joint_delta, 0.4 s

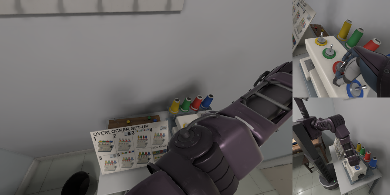R joints 42 113 -134 82 41 56 54, 58 -533 210, 3 31 -95, 99 -11 0, 23, tips 14 14 91, 14 61 91, 6 37 58, -8 35 52, -18 34 46. Torso joints 771. Base. Head -45 46. Camera 106 -61 753, 49 -49 -72, -71 -71 0

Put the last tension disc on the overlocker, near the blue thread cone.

R406603662658454408511499t500501500i500502500m500500503r500500502l500500501 B500500500 E501500
